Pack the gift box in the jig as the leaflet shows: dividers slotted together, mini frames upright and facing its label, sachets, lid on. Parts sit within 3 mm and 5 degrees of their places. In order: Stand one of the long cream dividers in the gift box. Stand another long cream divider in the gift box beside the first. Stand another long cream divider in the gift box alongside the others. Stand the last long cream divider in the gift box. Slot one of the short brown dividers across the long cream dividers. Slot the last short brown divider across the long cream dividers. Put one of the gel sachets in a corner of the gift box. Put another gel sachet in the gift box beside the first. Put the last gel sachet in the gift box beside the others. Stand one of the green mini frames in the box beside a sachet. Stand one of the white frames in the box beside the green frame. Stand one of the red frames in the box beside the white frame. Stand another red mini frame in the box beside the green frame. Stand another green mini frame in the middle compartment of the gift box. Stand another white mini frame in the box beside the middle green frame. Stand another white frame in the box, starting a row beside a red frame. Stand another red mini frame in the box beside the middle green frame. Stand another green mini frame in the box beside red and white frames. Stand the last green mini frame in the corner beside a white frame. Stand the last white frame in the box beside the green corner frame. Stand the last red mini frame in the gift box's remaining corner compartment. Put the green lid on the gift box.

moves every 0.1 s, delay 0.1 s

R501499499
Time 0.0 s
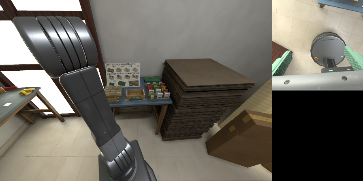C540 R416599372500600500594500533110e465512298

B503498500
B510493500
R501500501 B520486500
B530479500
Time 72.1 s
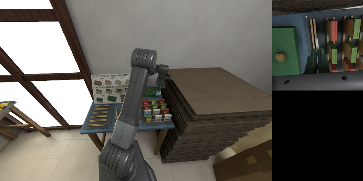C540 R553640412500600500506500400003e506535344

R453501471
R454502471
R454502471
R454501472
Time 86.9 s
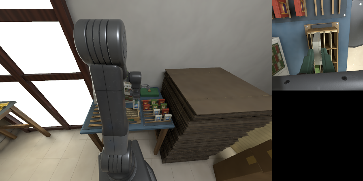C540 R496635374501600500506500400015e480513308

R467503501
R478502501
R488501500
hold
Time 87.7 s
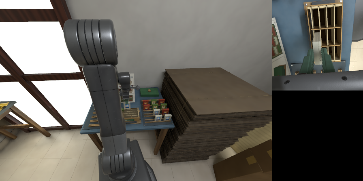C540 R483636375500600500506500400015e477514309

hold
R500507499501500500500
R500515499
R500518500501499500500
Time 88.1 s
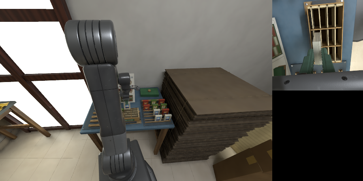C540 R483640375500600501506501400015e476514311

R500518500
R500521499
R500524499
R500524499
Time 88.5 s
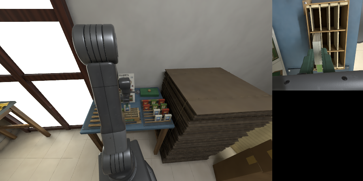C540 R483649375500600501507501400015e475517319

R500522499
R500517500
R500510500
R500504499
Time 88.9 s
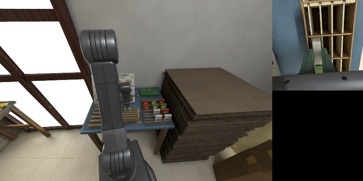C540 R483657375500600501507501400015e474520325

hold
hold
hold
R500499499500500500514
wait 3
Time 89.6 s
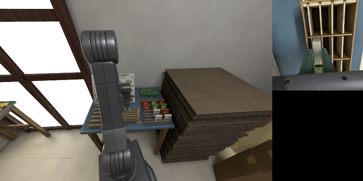C540 R483657375500600501507501400015e474520326

hold
hold
R501496500
R504488500
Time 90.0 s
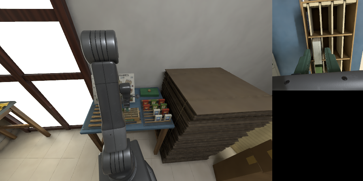C540 R483657375500600501507501400029e474520325

R514483503
R528483508
R540488511500501500500
R545493512
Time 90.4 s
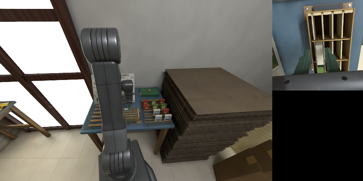C540 R492650378499600502507502400029e480518322

R546497512499500500500
R547499513499500499500
R546502513
R544505511
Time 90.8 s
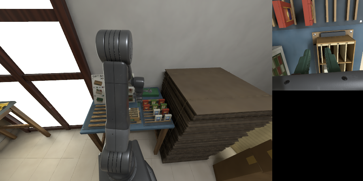C540 R512649383499600500506500400029e489521328

R536511509
R524517506
R512518503
R504514501
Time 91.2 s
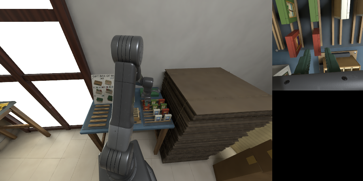C540 R526655386499600500506500400029e496526335

R500508499
hold
hold
hold
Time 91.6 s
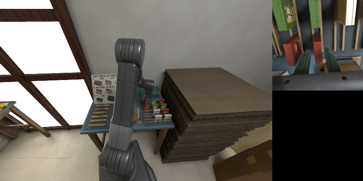C540 R526658387500600501506501400029e496527337

hold
R499499499500500500481
hold
hold
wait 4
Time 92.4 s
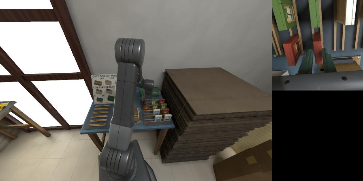C540 R526658387500600500506500400015e496527337

hold
R499498499
R499489499500500500493
R499477499
R499463499
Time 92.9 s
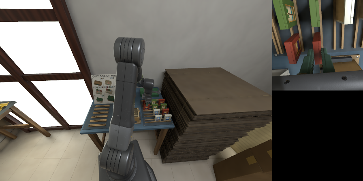C540 R526654387500600500506500400015e495525334

R496453497
R483455492
R470465487
R459482483
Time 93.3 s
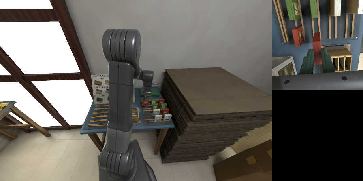C540 R519636384500600501506501400015e489517320

R455496481
R458503483
R466503486
R476503490
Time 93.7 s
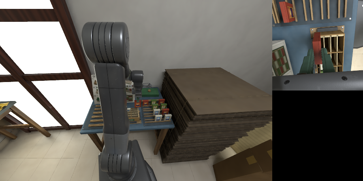C540 R502636377500600500506500400015e482514312

R485502493
hold
hold
hold
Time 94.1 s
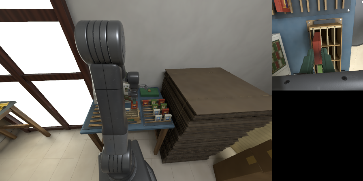C540 R498636376500600500506500400015e481514310

hold
R499499499
hold
hold
hold
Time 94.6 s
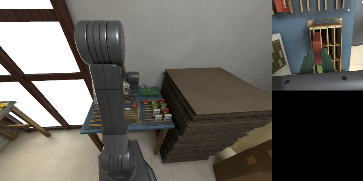C540 R498636376500600500506500400015e481514310

R500508500
R500515500
R500518500
R499518499
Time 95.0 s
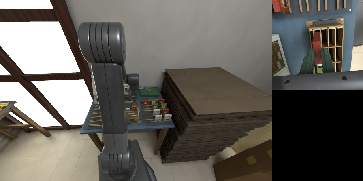C540 R498641376500600500506500400015e481515315

R499521499
R500524499
R500525500500500500500
R500523499
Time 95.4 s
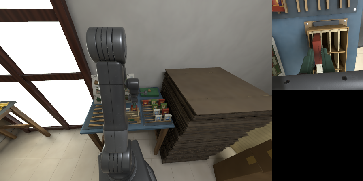C540 R498652376500600500506500400015e481519323

R500516499
R500509499
R499504499
hold
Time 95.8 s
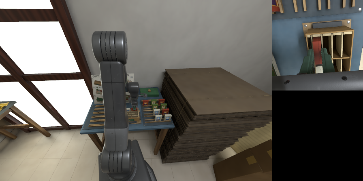C540 R498657376500600500506500400015e481521328

hold
hold
R500499499500500500514
hold
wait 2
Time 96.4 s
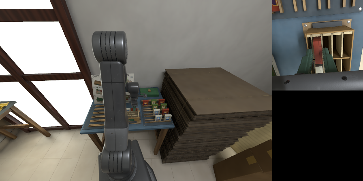C540 R498657376500600500506500400029e481521328

hold
hold
R501495501
R504487503
R512483511
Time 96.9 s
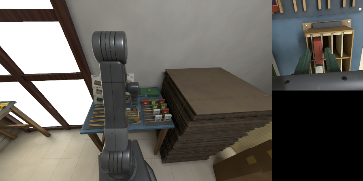C540 R499656376500600500506500400029e482520326

R523484521
R532489530
R536494534
R536499534
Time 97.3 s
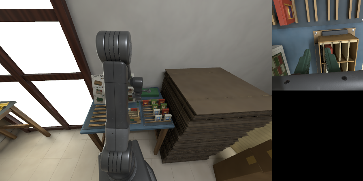C540 R509650387500600500506500400029e488523331

R535503533
R529509528
R521517519
R511519511
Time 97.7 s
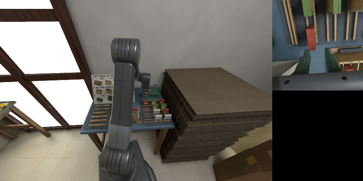C540 R523653400499600500506500400029e495530342

R504515504
R500508499
hold
hold
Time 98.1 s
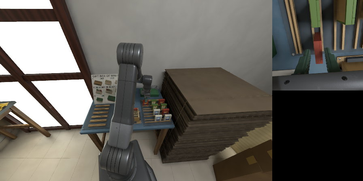C540 R526658401500600500506500400029e496533345

R499499499
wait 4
R499499498
hold
hold
hold
R499499499500500500481
hold
hold
hold
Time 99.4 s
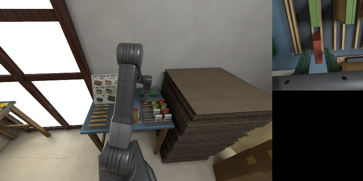C540 R525658401500600500506500400023e496533345

hold
hold
R500493499
R500483499500500500493
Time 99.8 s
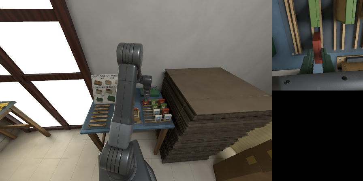C540 R525658401500600500506500400015e496532344

R499469498
R498456497
R490452493
R478457486
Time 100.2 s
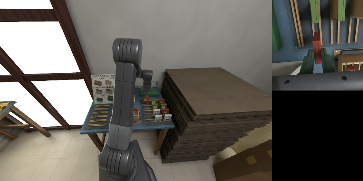C540 R524641400500600500506500400015e492525334

R466471479500500500500
R458487475
R454498472
R453501471
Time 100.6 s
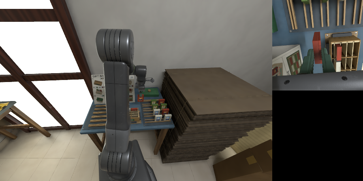C540 R507634391500600500506500400015e484518321

R453502471
R453503471
R453502471
R454502472
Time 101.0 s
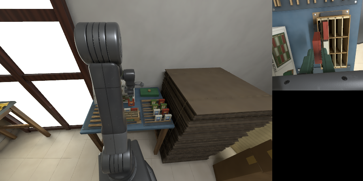C540 R486635379500600500506500400015e477514310

R457502474
R463502478
R473501483
R482501489
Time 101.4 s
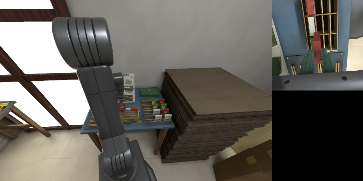C540 R471636370500600500506500400015e474512303

R490500494
hold
hold
hold
hold
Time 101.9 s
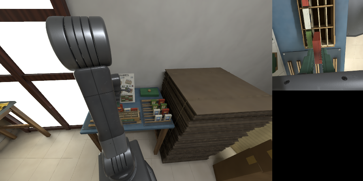C540 R468636368500600500506500400015e473512302

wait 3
R500500500
hold
R500500500
hold
hold
R500509500501500500500
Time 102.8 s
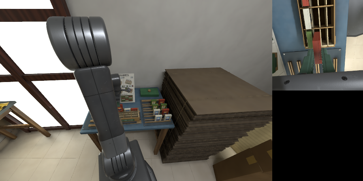C540 R468636368500600500506500400015e473512303

R500519500
R500523500501499500500
R500522500
R500525500
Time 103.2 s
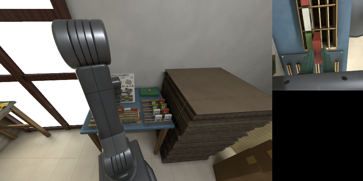C540 R468644369500600501507501400015e471514310

R500528500
R500523499
R501514499
R501506499
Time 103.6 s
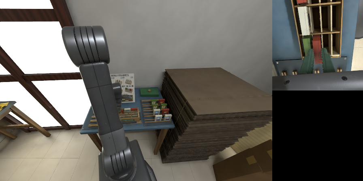C540 R468655368500600501507501400015e468518319

hold
hold
R500499500500500500514
hold
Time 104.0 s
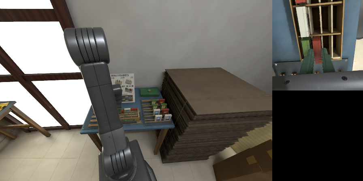C540 R468656369500600501507501400015e468518319

hold
R500500499
hold
hold
R501498500
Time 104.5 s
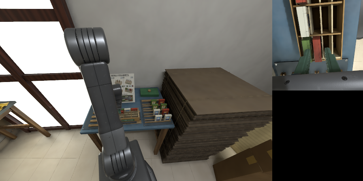C540 R468656369500600501507501400029e467518320

R506491501
R514485503
R531486507
R546491511
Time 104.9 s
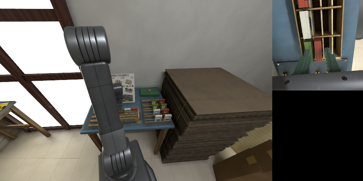C540 R473651370500600501507501400029e472516317

R553495513500501500500
R554498513
R554499514
R554499514
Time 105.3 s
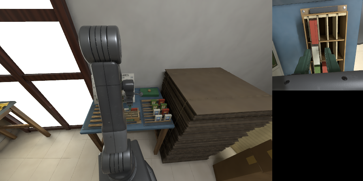C540 R495650375499600501506501400029e481518321

R554499514
R554499513499500499500
R554499513
R554500513
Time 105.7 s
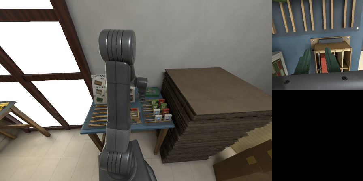C540 R518649381499600500506500400029e492521328

R554502513
R551505513
R540513510
R528519507
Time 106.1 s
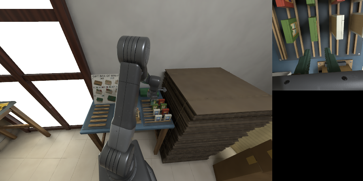C540 R541651387499600500506500400029e504528335

R514518503
R504513500
R499507499
hold
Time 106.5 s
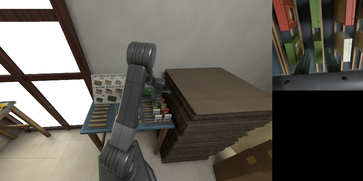C540 R546658388499600500506500400029e507531339

hold
R499499499
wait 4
R499499499
hold
hold
hold
R499499499500500500481
hold
hold
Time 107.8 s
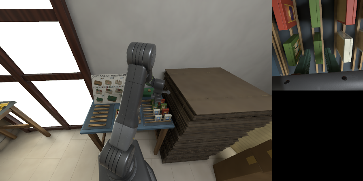C540 R546658388500600500506500400029e507531339

hold
hold
hold
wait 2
R500493499500500500493
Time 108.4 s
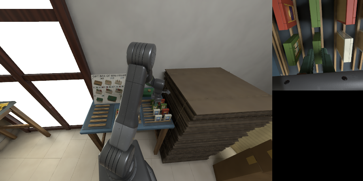C540 R546658388500600500506500400015e507531339

R500483499
R499470498
R497457498
R489452496
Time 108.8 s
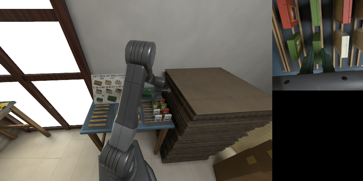C540 R546649388500600500506500400015e504526332

R476458492
R463472487
R454487485
R449497484
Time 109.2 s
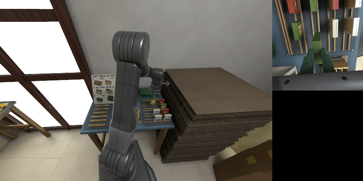C540 R534634384500600500506500400015e494518321

R448501483
R448502483
R448503483
R448503484
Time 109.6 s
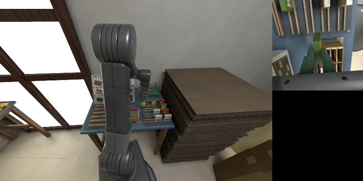C540 R512635378500600500506500400015e485515312

R449502484
R453502485
R460502487
R470501490
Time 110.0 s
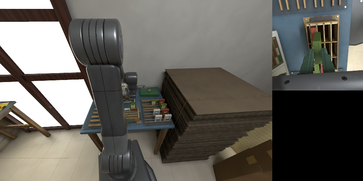C540 R491636372500600500506500400015e479513305

R480501494
R489500497
hold
hold
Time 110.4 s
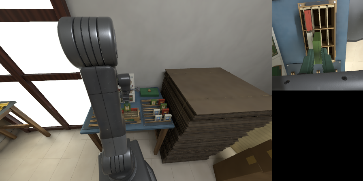C540 R483636369500600500506500400015e477512304

hold
hold
hold
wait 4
R500510499
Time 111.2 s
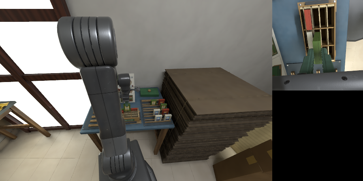C540 R483636369500600500506500400015e477512304

R500519499
R500522500
R499522500
R500525499
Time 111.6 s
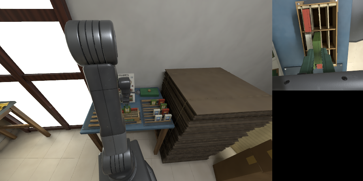C540 R483645369500600500506500400015e476515312

R500528499
R500523500
R500514499
R500506499
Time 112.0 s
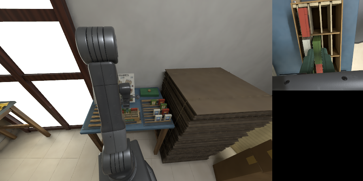C540 R483655369500600500506500400015e475518321

hold
hold
hold
R500499499500500500514
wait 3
